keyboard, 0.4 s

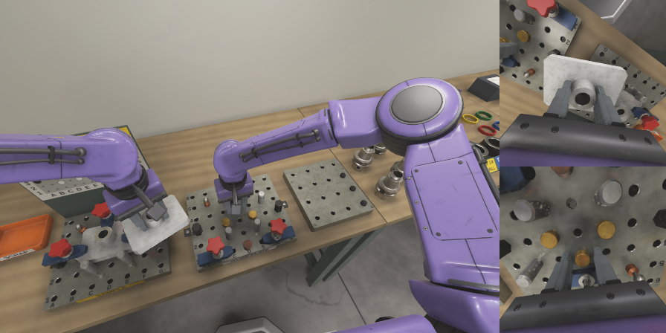R -42 574 337, 0 100 0, -95 0 -30, 38. L -220 457 238, 0 100 0, -79 0 -61, 40. Base. Camera 588, 0 76 65, 100 0 0

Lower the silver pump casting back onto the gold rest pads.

R> d13 r71 s6 q5 z4 L> d40 f4 w19 e11 x10
